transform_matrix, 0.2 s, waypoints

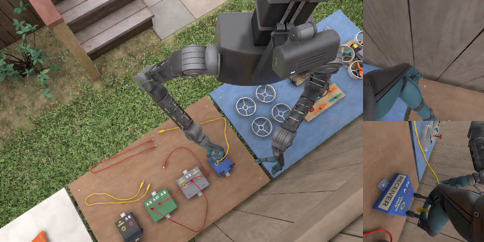R 364 -120 100, 88 13 -45, -14 99 2, 0, tips 18 36 106, 18 56 108, 7 45 61, -11 44 55. L 396 106 174, 25 -57 -78, -44 -78 44, 96, tips 15 12 123, 21 -106 124, 4 -106 125, -13 -107 122. Base. Camera 545 -295 1530, -28 -1 -96, 2 100 -2
right matrix: -0.447 -0.139 0.884 0.364 -0.047 0.990 0.132 -0.120 -0.893 0.017 -0.449 0.100; gripper: 0.000; thumb: 0.018 0.036 0.106; index: 0.018 0.056 0.108; middle: 0.007 0.045 0.061; ring: -0.011 0.044 0.055
left matrix: 0.864 -0.438 0.249 0.396 -0.232 -0.785 -0.575 0.106 0.447 0.439 -0.780 0.174; gripper: 0.096; thumb: 0.015 0.012 0.123; index: 0.021 -0.106 0.124; middle: 0.004 -0.106 0.125; ring: -0.013 -0.107 0.122
base: 0.000 0.000 0.000

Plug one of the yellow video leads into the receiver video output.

right matrix: -0.448 -0.139 0.883 0.368 -0.049 0.990 0.132 -0.118 -0.893 0.016 -0.450 0.098; thumb: 0.020 0.049 0.099; index: 0.022 0.044 0.100; middle: 0.007 0.045 0.062; ring: -0.011 0.043 0.056
left matrix: 0.864 -0.438 0.248 0.396 -0.232 -0.784 -0.575 0.106 0.446 0.439 -0.780 0.174
